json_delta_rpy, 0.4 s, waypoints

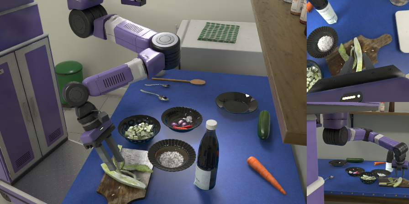R 651 -359 79, 47 1 -88, 3 -100 0, 35. Camera 1119 -959 775, -40 75 -53, 88 47 -1

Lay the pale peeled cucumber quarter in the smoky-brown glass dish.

{"arm": {"position": {"x": 19.2, "y": -4.4, "z": -43.1}, "rotation": {"roll": 0.0, "pitch": 0.0, "yaw": -0.5}}}
